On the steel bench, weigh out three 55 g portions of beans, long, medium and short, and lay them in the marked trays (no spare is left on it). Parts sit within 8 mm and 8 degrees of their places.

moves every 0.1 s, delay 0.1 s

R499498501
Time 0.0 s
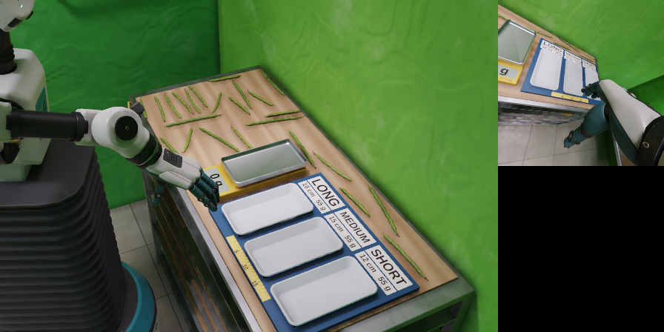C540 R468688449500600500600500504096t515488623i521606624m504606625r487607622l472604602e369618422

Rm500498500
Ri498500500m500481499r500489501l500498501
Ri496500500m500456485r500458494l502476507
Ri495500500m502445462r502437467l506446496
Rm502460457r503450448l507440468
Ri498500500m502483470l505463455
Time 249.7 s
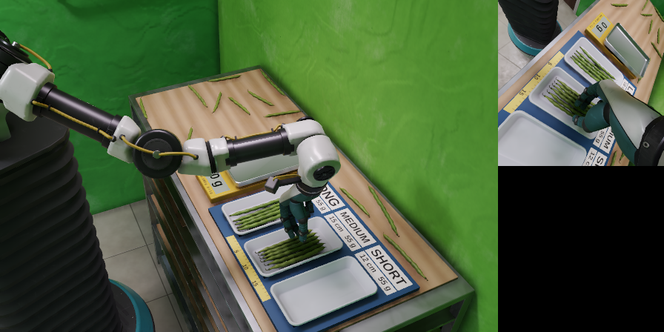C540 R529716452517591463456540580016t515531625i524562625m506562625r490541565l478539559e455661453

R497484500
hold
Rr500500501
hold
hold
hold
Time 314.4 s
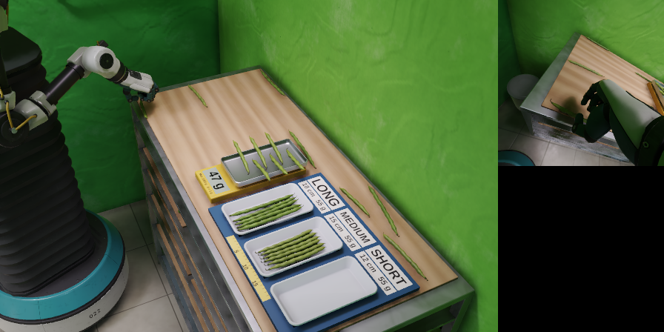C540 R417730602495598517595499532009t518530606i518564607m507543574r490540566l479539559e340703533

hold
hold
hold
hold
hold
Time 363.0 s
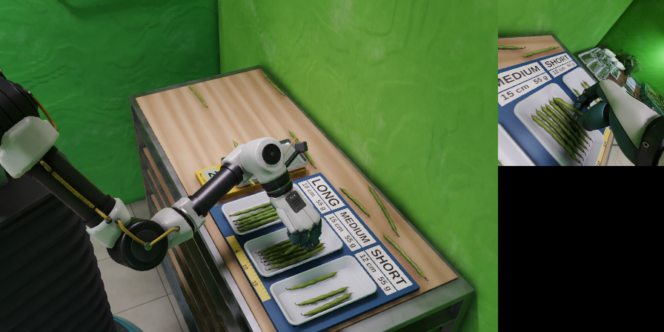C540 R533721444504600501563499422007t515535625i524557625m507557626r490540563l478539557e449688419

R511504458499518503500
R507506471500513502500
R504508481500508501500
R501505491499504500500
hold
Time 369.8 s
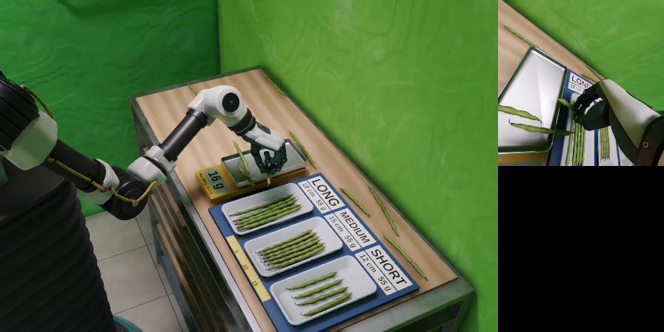C540 R514715501501599484600500506007t515535625i524557625m506556626r490541563l479539557e430696461

R518501441504534499500
R518502441504534499500
R517501442504534498500
R517501442503534498500
R517502442503534497500
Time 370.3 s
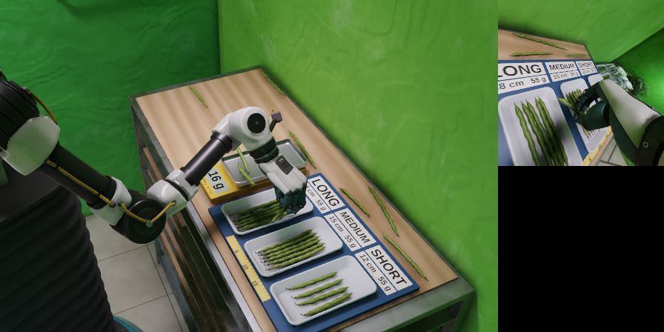C540 R525717470496600494584500445006t515535625i524557625m506556626r490541563l479539557e442694443

R517503443503533497500
R515505449502530497500
R512507459501525497500t499504499i499498499
R506513474500516498500
R502516488500507499500
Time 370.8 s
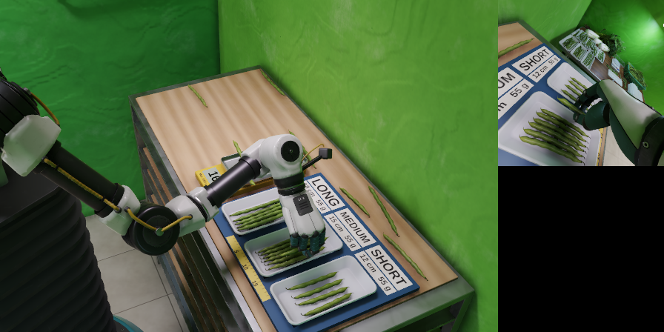C540 R534721443499600500543500410006t515536625i524557625m506556626r490541563l479539557e452686428

R500511496500503499500
hold
hold
hold
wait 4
R504500491500498500500
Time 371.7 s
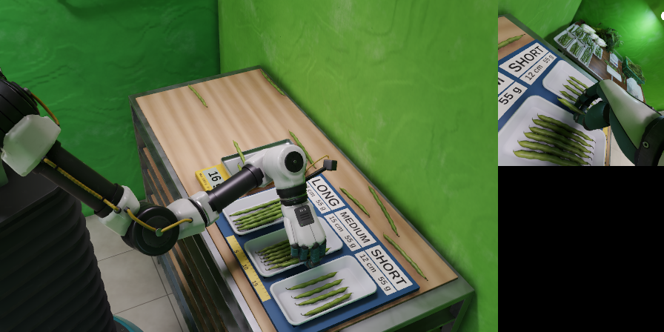C540 R534725441500600500540500408006t514535625i523557625m506556626r490541563l479539557e452687428

R509501480500497500500
R511502474500497500500
R511504476500497500500
R507507484500497500500
R502509493
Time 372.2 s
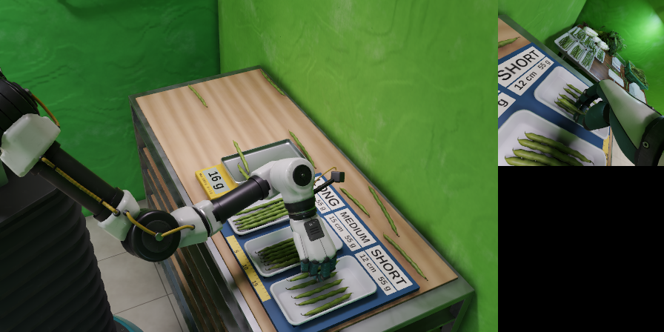C540 R540727431500600500544500410006t514535625i523557625m506556626r490541563l479539557e454684420

R499505499
hold
R499498500
hold
hold
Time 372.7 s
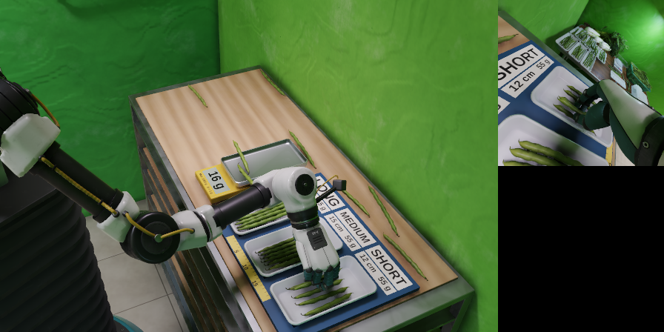C540 R540730430500600500545500411006t514535625i523557625m506556626r490541563l479539557e453684420

hold
Rt500502499i500499500m500499499
Rt500499500i500499500m500499500
Rt500498500i500502500m500502500
Rt500497500i500504500m500504500
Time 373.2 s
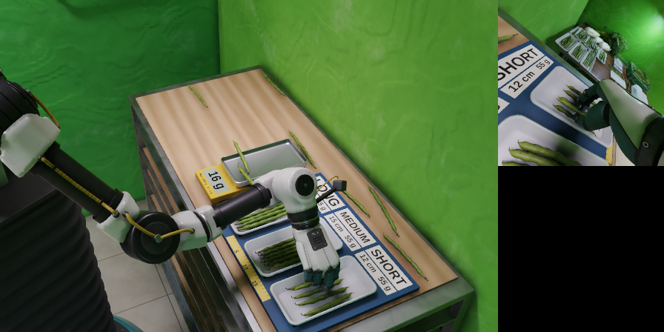C540 R540730430500600500545500411008t514534625i523557625m506557626r490541563l479539557e453684420

hold
Ri500502500m500503500r500500501l500500501
Rr500500502l500500502
hold
R497492505500498499500r500500502
R494480512500495499500i500501500r500499501
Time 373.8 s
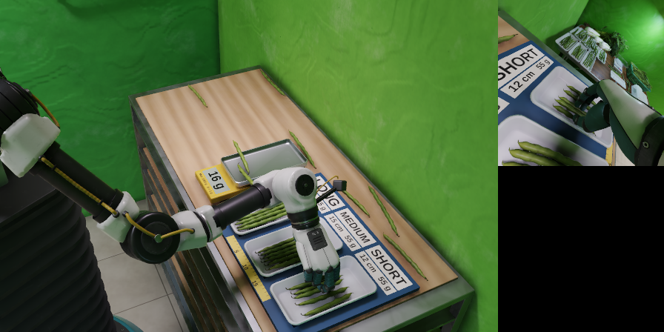C540 R540730430500600500545500411014t514532624i523561625m506561626r490541565l479539559e453684420

R487475524501490499500l500500501
R480480541502482498500
R475487553502477497500
R474491557502476498500
R474492558503475498500
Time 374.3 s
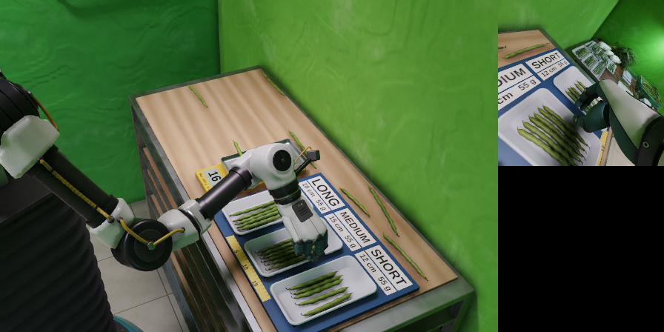C540 R531721450504600503569500428015t514532624i523561625m506561626r490540566l478539560e446690422

R475493557503475498500
R475493556503476498500
R475492556504475498500
R475492556504475499500
R475492556504475499500
